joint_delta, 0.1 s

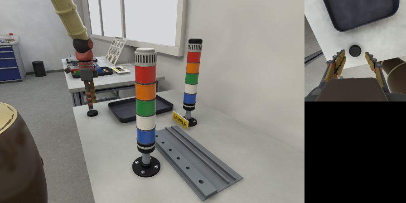R joints -21 19 41 93 0 28 55, 511 187 67, -1 0 -100, -56 -83 1, 70. Torso joints 212. Camera 93 -549 405, 71 58 -39, 63 -77 1

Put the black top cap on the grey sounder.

R501524509486501481499500
